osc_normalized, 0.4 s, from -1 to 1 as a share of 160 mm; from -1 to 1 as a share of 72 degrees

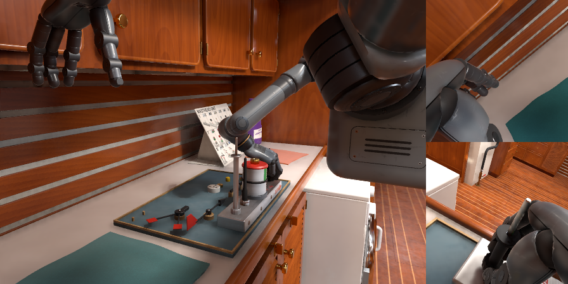R 392 -346 68, 1 -32 -95, -99 -15 4, 19, tips 16 29 123, 25 65 124, 6 65 123, -13 40 66. L 428 336 397, 1 0 -100, -100 0 -1, 96, tips 17 13 122, 29 -106 123, 6 -107 125, -18 -107 121. Base. Camera 48 630 390, 49 -85 -20, -87 -50 -1

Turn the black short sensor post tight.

[0.004, -0.008, -0.004, 0.001, 0.000, -0.710, 0.97, 0.005, 0.012, -0.006, -0.001, -0.016, -0.004, 0.000, -0.025, -0.009, 0.000, 0.000, -0.014, 0.000, 0.000, 0.000, 0.000, 0.000, 0.000, -1.00, 0.000, 0.000, 0.000, 0.000, 0.000, 0.000, 0.000, 0.000, 0.000, 0.000, 0.000, 0.000, 0.000, 0.000, 0.000]
